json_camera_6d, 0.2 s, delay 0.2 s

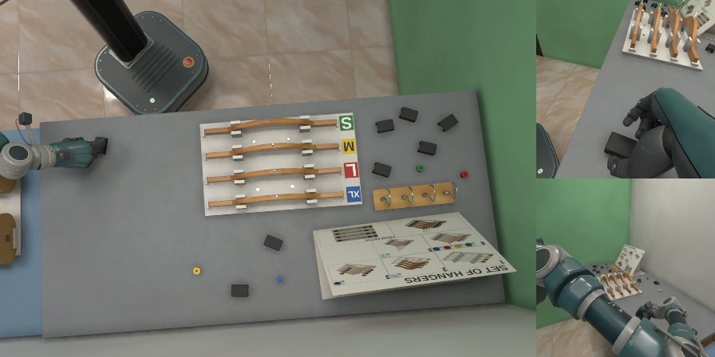R -498 -105 1306, 6 -30 95, 99 10 -3, 29, tips 15 17 124, 15 77 126, 6 43 75, -10 40 66, -22 39 59. Base. Camera 2119, -1 -13 -99
{"arm": {"position": [-0.498, -0.105, 1.306], "rotation": [0.082, -0.949, -0.303, 0.995, 0.096, -0.032], "gripper": 0.029, "thumb": [0.015, 0.017, 0.124], "index": [0.015, 0.077, 0.126], "middle": [0.006, 0.043, 0.075], "ring": [-0.010, 0.040, 0.066], "little": [-0.022, 0.039, 0.059]}, "base": [0.000, 0.000, 0.000]}

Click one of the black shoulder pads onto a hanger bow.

{"arm": {"position": [-0.498, -0.105, 1.310], "rotation": [0.080, -0.950, -0.302, 0.995, 0.094, -0.030], "gripper": 0.029, "thumb": [0.015, 0.017, 0.124], "index": [0.015, 0.077, 0.126], "middle": [0.006, 0.044, 0.075], "ring": [-0.010, 0.040, 0.066], "little": [-0.021, 0.039, 0.059]}, "base": [0.000, 0.000, 0.000]}
